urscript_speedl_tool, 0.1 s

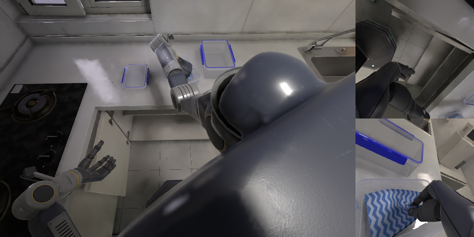R 39 619 627, 2 99 12, 98 1 -19, 0, tips 16 39 126, 16 53 126, 7 45 63, -10 44 56, -22 42 51. L -281 566 174, 39 24 89, 9 -97 22, 96, tips 15 9 124, 21 -103 125, 4 -102 125, -12 -103 122, -28 -100 105. Camera 1453, 0 87 49, 100 0 0

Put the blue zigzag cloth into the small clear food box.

speedl(in_tool([0.000, 0.000, 0.000, 0.00, 0.00, 0.00]), a=5) # right
rq_move(255) # right
set_thumb([-0.010, -0.150, 0.035]) # right
set_index([-0.025, 0.155, 0.045]) # right
set_middle([0.000, -0.005, 0.030]) # right
set_ring([0.000, -0.010, 0.030]) # right
set_little([0.003, -0.015, 0.020]) # right
speedl(in_tool([0.000, 0.000, 0.000, 0.00, 0.00, 0.00]), a=5) # left
rq_move(0) # left
set_thumb([0.000, 0.000, 0.000]) # left
set_index([0.000, 0.000, 0.000]) # left
set_middle([0.000, 0.000, 0.000]) # left
set_ring([0.000, 0.000, 0.000]) # left
set_little([0.000, 0.000, 0.000]) # left
